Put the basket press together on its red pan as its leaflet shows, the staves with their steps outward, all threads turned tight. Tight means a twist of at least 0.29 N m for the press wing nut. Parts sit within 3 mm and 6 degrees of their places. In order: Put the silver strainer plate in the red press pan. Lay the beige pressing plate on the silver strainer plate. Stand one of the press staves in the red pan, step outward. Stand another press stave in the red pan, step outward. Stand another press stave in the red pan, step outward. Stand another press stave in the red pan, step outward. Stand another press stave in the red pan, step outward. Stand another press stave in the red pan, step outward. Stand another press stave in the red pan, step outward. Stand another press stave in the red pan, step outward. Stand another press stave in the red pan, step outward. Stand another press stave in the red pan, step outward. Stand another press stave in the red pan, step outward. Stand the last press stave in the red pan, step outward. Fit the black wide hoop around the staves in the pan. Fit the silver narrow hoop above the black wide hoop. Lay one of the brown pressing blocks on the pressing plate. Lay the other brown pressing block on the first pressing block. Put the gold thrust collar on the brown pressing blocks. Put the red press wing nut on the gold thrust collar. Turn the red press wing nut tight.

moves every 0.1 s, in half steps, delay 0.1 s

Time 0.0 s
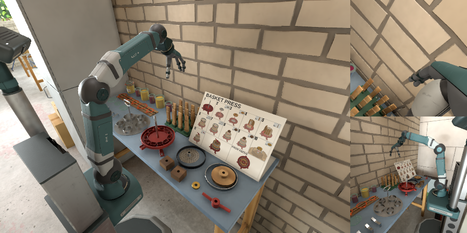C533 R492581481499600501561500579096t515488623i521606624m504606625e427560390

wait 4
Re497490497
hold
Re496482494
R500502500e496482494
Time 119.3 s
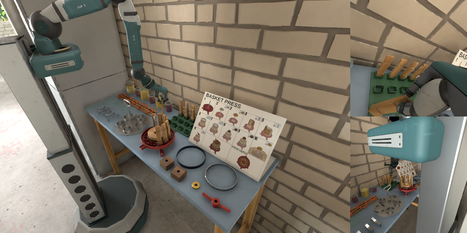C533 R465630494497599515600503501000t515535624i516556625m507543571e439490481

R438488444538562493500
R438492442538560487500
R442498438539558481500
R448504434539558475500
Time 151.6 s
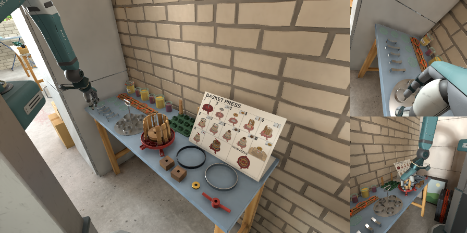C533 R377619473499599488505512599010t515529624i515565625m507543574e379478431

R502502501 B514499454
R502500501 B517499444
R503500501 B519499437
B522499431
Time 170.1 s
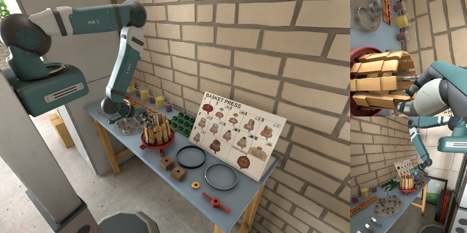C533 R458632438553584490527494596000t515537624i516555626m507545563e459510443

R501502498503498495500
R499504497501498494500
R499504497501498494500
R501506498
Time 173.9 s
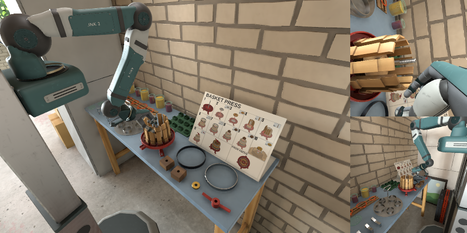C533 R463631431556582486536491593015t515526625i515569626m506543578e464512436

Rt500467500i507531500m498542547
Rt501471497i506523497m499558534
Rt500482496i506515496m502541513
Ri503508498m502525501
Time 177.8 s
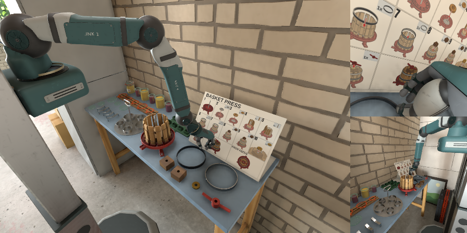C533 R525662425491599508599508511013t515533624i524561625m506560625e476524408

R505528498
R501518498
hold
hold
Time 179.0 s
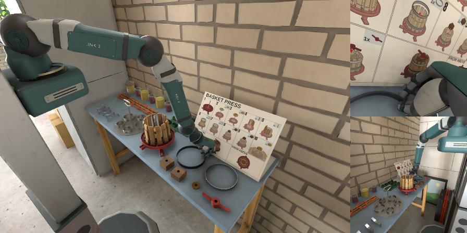C533 R526673425490599508599509510001t516539625i524555626m506555625e474536407

Rt500501499i499499499m501500500
Rt500505498i499497499m500498499
Rt501509496i498494498m500495498
Rt501512495i498493497m499494497
R500498500499500502500
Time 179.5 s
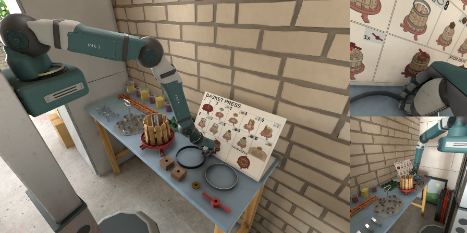C533 R525673425490599508599509510000t516541624i523554625m506554624e474536407

R504486500496500512500
R509472500495500524500i499494498m500495498
R512460499491502536500
R510450498491502540500
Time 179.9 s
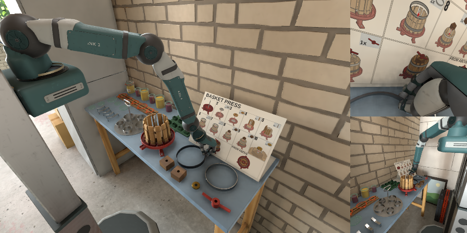C533 R526669424476597505597524509000t515540624i524553625m506554624e475532407

R504430500491500536500
R496412504494500526500
R482390518496498516500
R470378530498496508500
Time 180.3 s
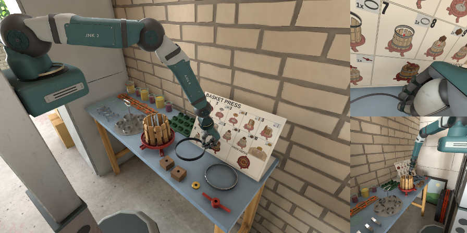C533 R524652425458591501591542508000t515538624i523552625m506554624e477517408

R457374541499492506500t501514495i499496499
R446378551500490504500
R430392564499486502500
R413406575500480500500
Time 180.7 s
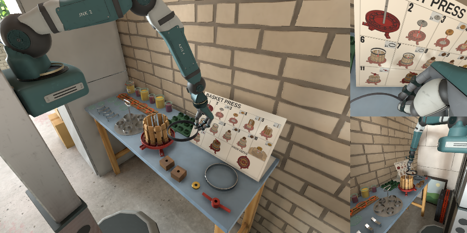C533 R514628435457590498589543514000t515539624i523553625m506554624e471491414

R396428589501472498500
R387444598502468496500
R381458600502466496500
R385470597503466495500
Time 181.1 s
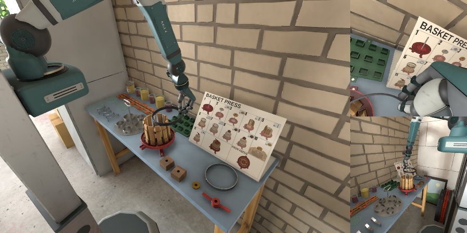C533 R493616452462592491586539533000t515538624i523553625m506554624e459476426

R408502577502472496500
R438534552501482498500
R469548527500492500500
R488544514
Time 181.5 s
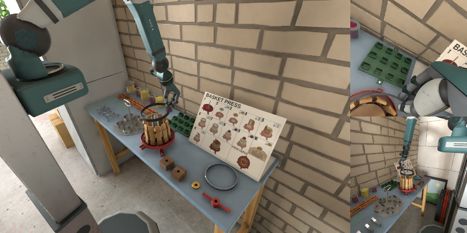C533 R480621463465593486581537546000t515538624i523553625m506554624e454478436

R496526504
hold
R497498501500500500500
R499498502
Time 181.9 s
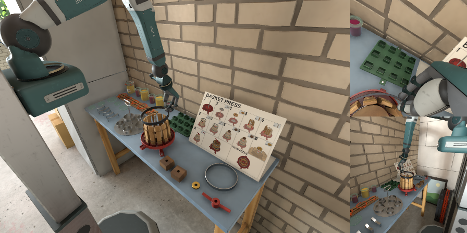C533 R479624464465593487581537546000t515538624i523553625m506554624e455481437

hold
hold
R501512503497498501500
R502526505496494503500
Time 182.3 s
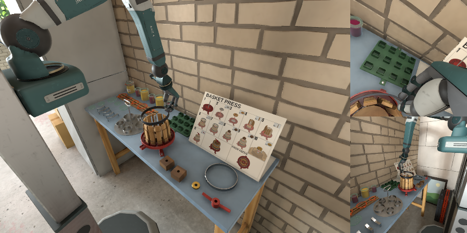C533 R479625464465593486581537546000t515538624i523553625m506554624e455482437

R504530506
R504526504
R502522501500498500500
R500520500
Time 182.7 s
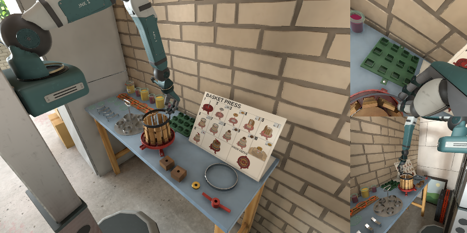C533 R480631465465592484579538548000t515538624i523553625m506554624e456487439

R502518501
R500516500
R500510500
hold
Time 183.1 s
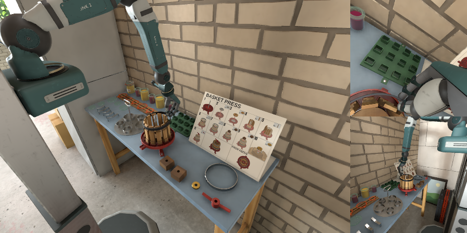C533 R480634465465592484579538548000t515538624i523553625m506554624e457491440

hold
R500498500499500502500t502515495i500497499
hold
hold
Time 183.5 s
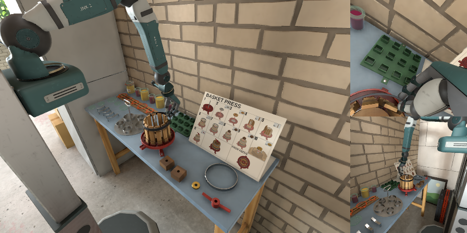C533 R480634465465592484579538548000t515539624i524553625m507554624e457491440

R495504497498500504500
R491506496497500505500
R489508495
R491506496499500502500
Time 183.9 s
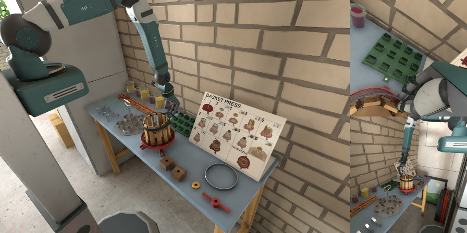C533 R479635464463591483578540547000t516539624i524553625m507554624e457491440

R495506497500500500500
R498504499503500499500
R498502499504500496500
R498500499504500496500
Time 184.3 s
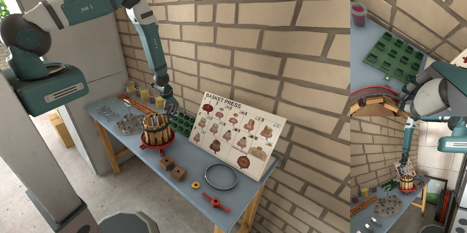C533 R478636463465592484579538548000t516539624i524553625m507554624e457492440

R504500502
R507502504499500502500
R511510505495500506500
R511516505493500510500
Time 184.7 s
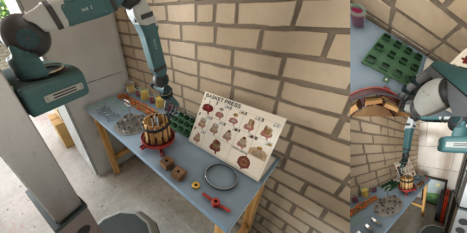C533 R479637464465592484579539548000t516539624i524553625m507554624e458493440

R505520503490500511500
R503520504489500513500
R501514503493502510500
hold
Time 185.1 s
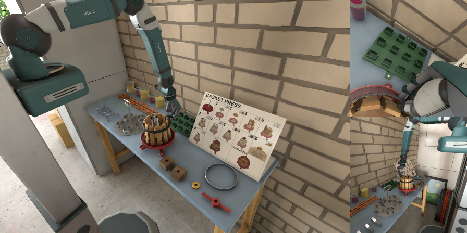C533 R480641465458588479576547545000t516539624i524553625m507554624e459499441

hold
hold
R499508497
R498520495
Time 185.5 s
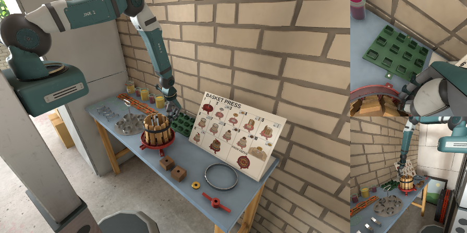C533 R480642464458588479576547544000t516539624i524553625m507554624e459499441

R497532496498502504500
R500538500
R496536498
R496530496
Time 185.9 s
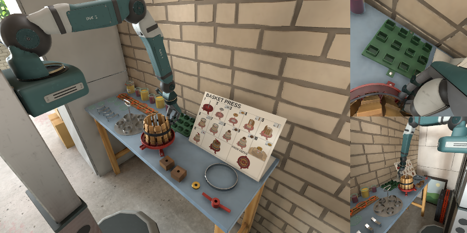C533 R479649464456587478576549543000t516539624i524553625m507554624e460506441

R496522498501500498500
R496518498t501511496i499498499m499497499
R498510499501500498500t500504499i500499500m500499500
Rt500499500i500501500m500501500
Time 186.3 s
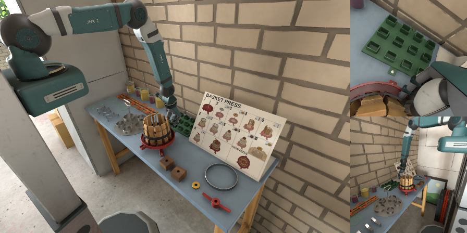C533 R479653464457588479576548544001t515538625i524554626m506555625e460509441

Rt500497500i500503500m500503500
R498500499500500500500t500497500i500503500m500504500
Rm500503500
Rm501500500
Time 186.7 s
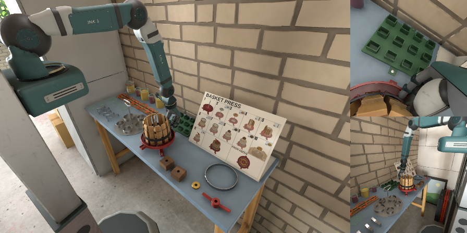C533 R479653463457588479576547544006t515536625i524556626m506558625e460509441

Ri500501500m500499500
R500498500t501498500
R502488501
R502480501
R502484501
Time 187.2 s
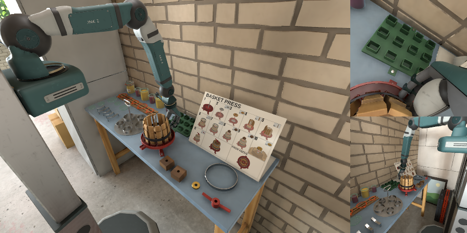C533 R479652464457588479576547544008t515534624i524557626m506557625e460508441

hold
hold
hold
R521482512
